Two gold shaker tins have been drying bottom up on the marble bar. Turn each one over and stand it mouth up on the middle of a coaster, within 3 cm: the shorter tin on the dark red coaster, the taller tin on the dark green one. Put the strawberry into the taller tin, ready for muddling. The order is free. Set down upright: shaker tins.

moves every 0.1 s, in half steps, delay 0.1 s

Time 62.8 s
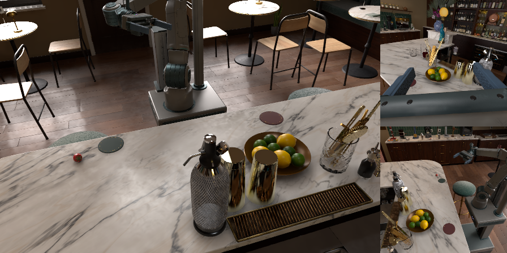C537 R475589505580507440442481421110e484578608

hold
R507508489499500506500
R519522474498502518500
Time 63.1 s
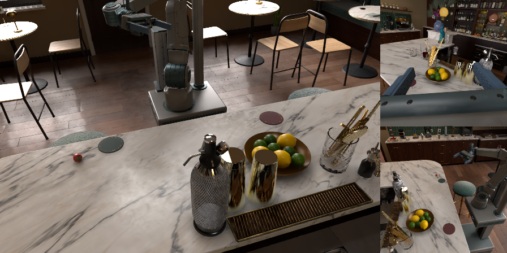C537 R475589505580507440442481421110e484578608

R536536454496502532500
R547548439495500542496
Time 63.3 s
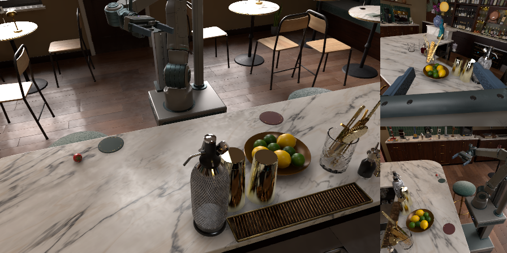C537 R478592501578514439443475421110e485577607

R553554428492498549500
R553556426490496553500
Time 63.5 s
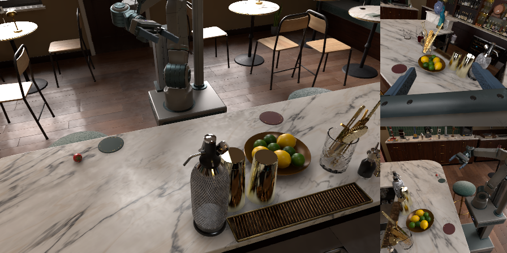C537 R483598494575525439449464422106e485577606

R553556426488494555500
R551554425485492557496
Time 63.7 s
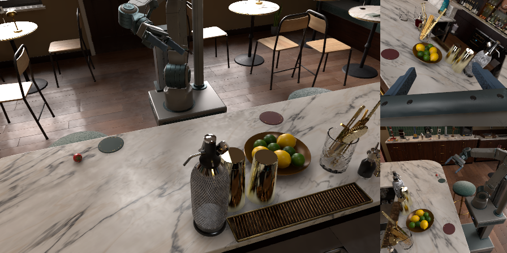C537 R489604486570538440459452423106e485575602

R549552425481490558500
R549552425477488558500
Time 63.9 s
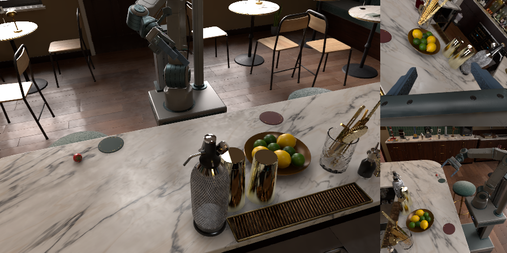C537 R495610478563548440474440425102e485574598

R547550425475486556500
R545548425475486556496
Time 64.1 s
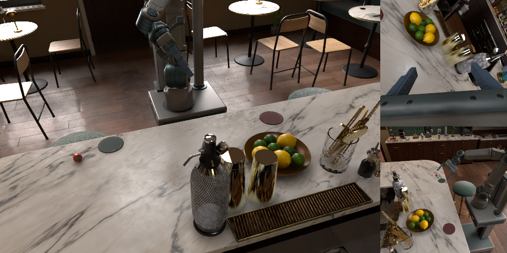C537 R500616470556556438492430430102e484573594

R543546426473484555500
R541542428469484555500
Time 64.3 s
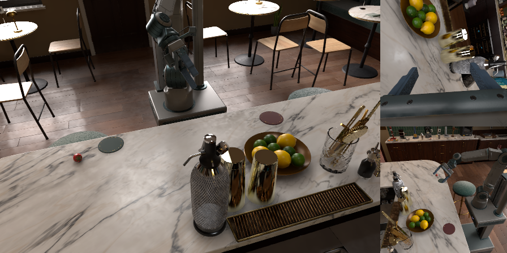C537 R505621462547560436511424437098e484571588

R539540428467482555500
R537540426467482555496
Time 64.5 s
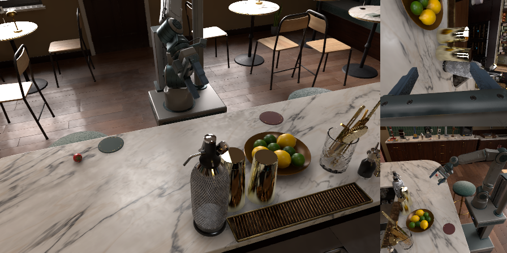C537 R509625455540561432531421447098e484571583

R535538426465482554500
R535536426463480556500
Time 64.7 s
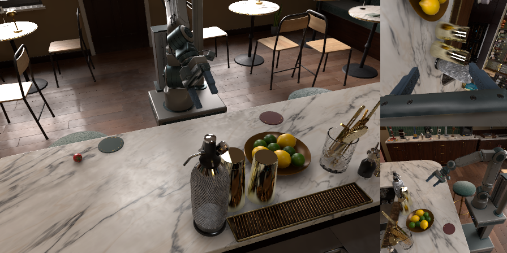C537 R512629449534561428546423456094e484570576

R533534427461480558500
R529530427459482558495
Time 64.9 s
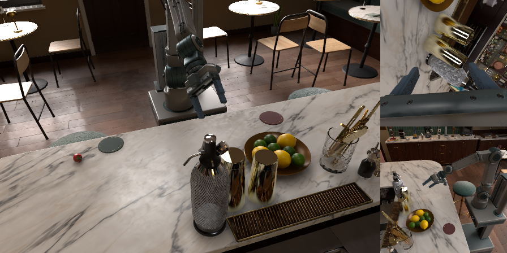C537 R517634439526556421568432475094e484570568

R525528426455482559500
R524524428453484561497
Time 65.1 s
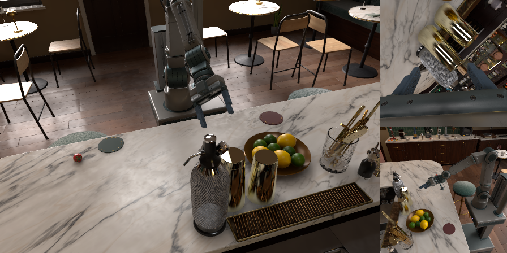C537 R520637431521548415583445490089e485570560

R518520434453486561500
R513516441453488559500
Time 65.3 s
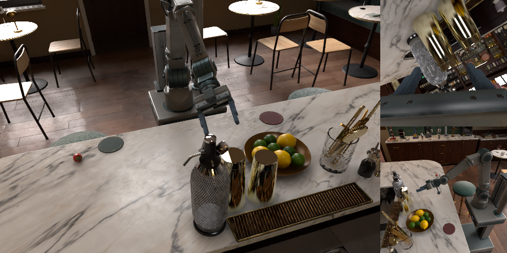C537 R523639424517536408594465503086e487572551

R508510453458492547500
R506506468468496534500
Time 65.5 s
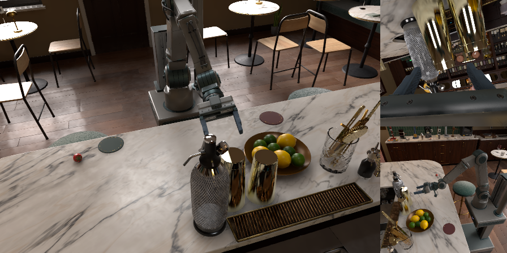C537 R524641418515524404598486512086e489574542

R502502482482498520500
hold
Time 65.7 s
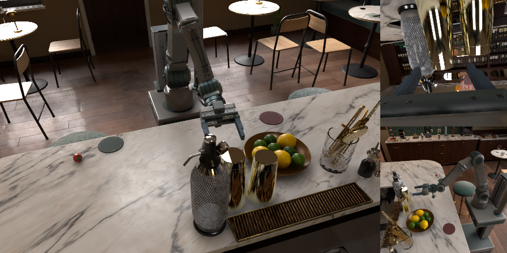C537 R524641415514515402599499514086e490576536

hold
hold
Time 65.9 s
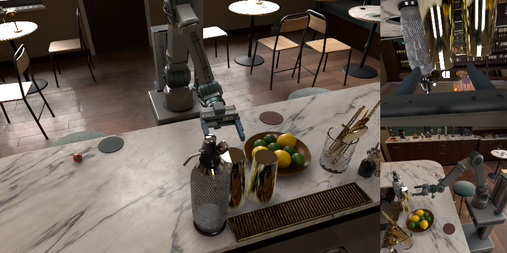C537 R524641414514514402599500514086e491577535

R500502496498500500500
R501510476496500500500
R502520450492500499500
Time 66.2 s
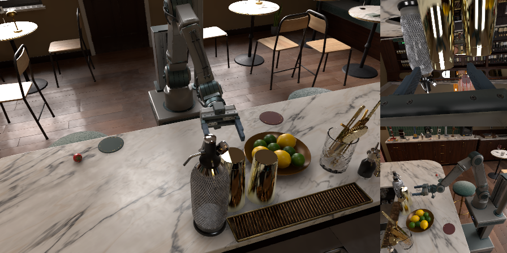C537 R524641414514513402599500514086e491577534

R504528432490500499500
R505532426488500499500
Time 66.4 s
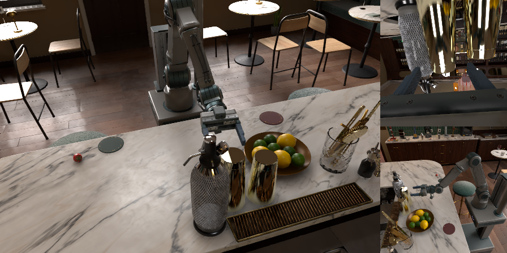C537 R525643409514511402599500514086e491579529

R506526432488500499500
R505522442490500499500
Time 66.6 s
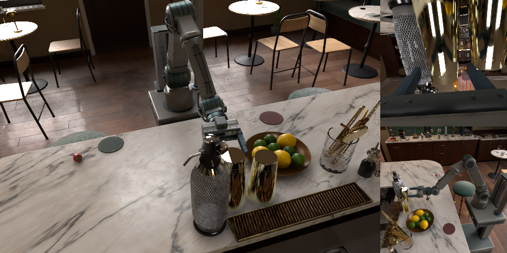C537 R525647401514507401599500514086e493584520

R505518454492500499500
R504514464494500499500
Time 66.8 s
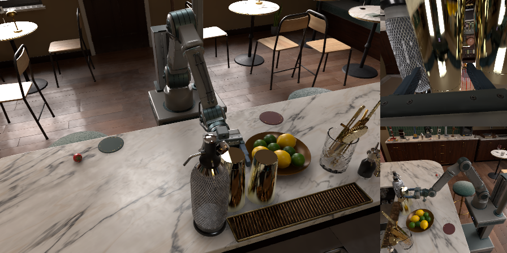C537 R526649396514504401599500514086e494589514

R503508478e495518477
hold
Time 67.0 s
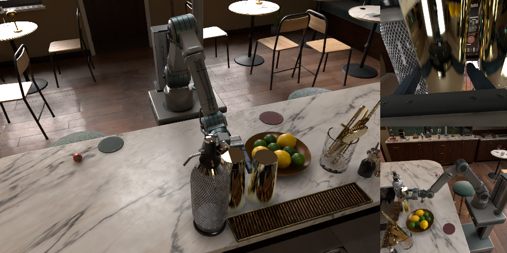C537 R527651390514501401599500514086e494592510

hold
hold
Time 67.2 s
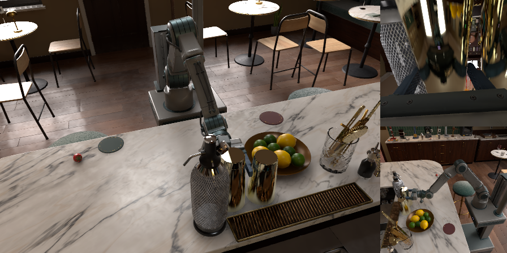C537 R527651389514500401599500514086e493593508

hold
hold
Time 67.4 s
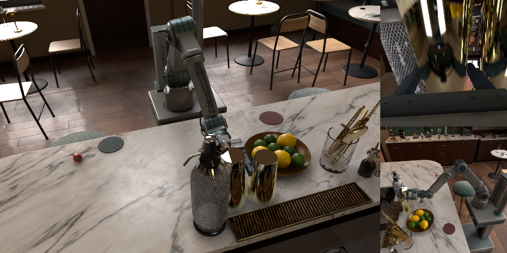C537 R527651389514500401599500514086e493593509

R500500500500500500460
R500500500500500500460
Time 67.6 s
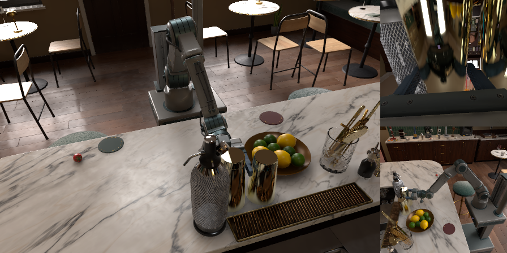C537 R527651389514500401599500514086e493593509

R500500500500500500460
R500500500500500500490
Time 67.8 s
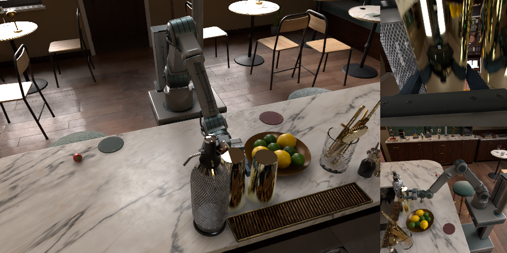C537 R527651389514500401599500514072e493593509

R499488506500500500490
R498468518500500500490
R491456545498498500500
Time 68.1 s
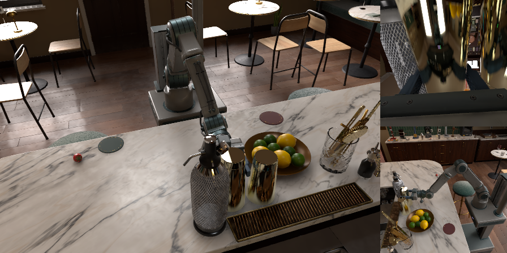C537 R527651389514500401599500514072e493592509

R485464579498496504500
R467480589495494522500
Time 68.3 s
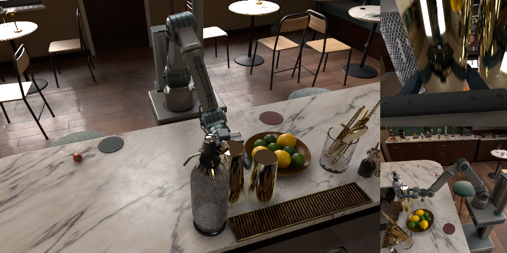C537 R526647392515500401599500515072e492588514

R442490580490494547500
R424496564486496567500
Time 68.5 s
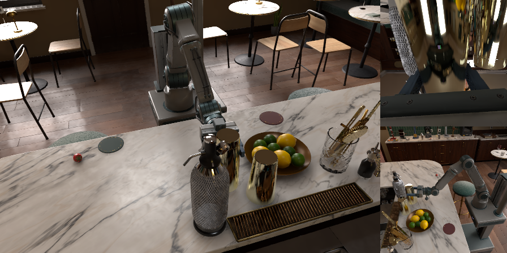C537 R523644404517500401598507517072e491583521

R418500549485496577500
R417500539484496583500
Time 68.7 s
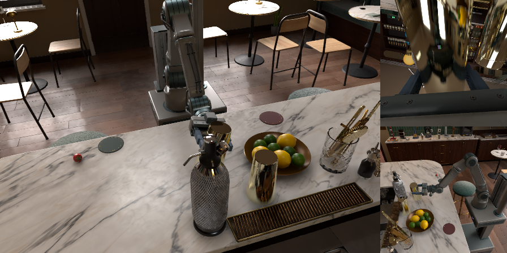C537 R515644411519499402593531518072e488580527

R416502532482498584500
R416502530480498582500
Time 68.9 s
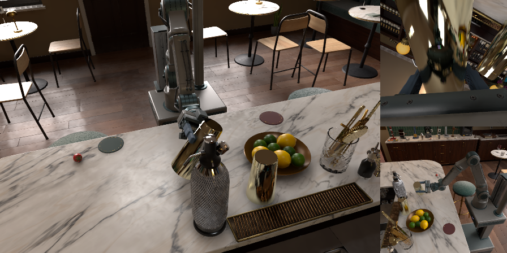C537 R509644414521500402583552518072e486578531

R416504530480496582500
R416506532483496581500
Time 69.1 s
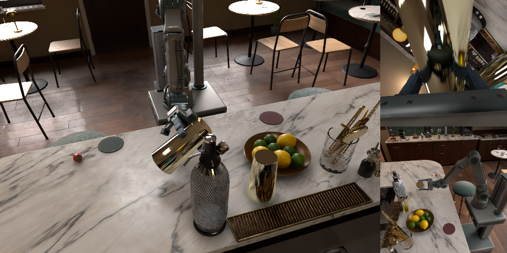C537 R497644418523499403557582512072e485577533

R413508534481498580500
R413510538481498578500
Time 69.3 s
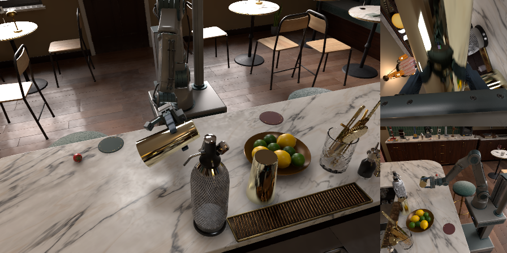C537 R488645422525500403529595507072e483577534

R413514540481498576500
R412516544479496576500
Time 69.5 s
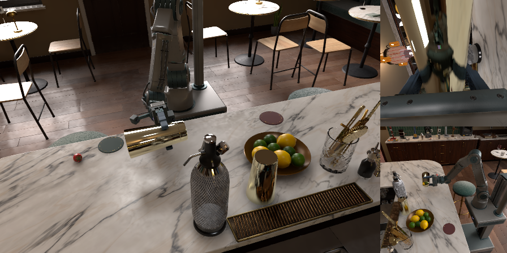C537 R479646426526500403500600500072e480576535

R414516544479496574500
R416518545480496570500
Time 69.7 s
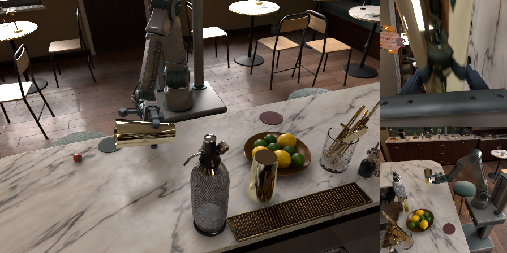C537 R469647431527500404472596492072e478577534

R418520547480498566500
R420520545481498562500
